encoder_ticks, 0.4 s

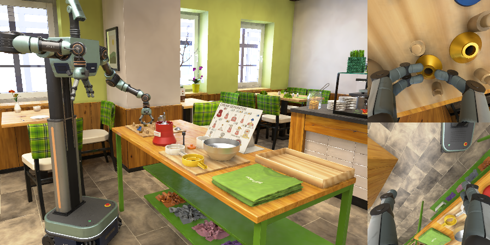R joints -3 93 119 91 -86 -61, 391 -431 388, 0 0 -100, 0 100 0, 126, tips 0 -75 146, 12 74 147, -12 74 147. L joints -16 47 76 51 -65 12, 305 547 27, 0 0 -100, -92 -39 0, 19, tips 0 19 130, 12 -17 131, -12 -17 131. Torso joints 881. Base. Camera 1304 -1661 562, -28 94 -21, 96 29 0
2011,3110,3404,3087,1074,1356,126,0,-75,146,12,74,147,-12,74,147,1860,2586,2918,2633,1313,2182,19,0,19,130,12,-17,131,-12,-17,131,881,0,0,2048

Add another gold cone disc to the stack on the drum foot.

2017,3100,3404,3082,1064,1356,126,0,-75,146,12,74,147,-12,74,147,1852,2595,2930,2640,1311,2191,14,0,17,128,12,-15,129,-12,-15,130,881,0,0,2048
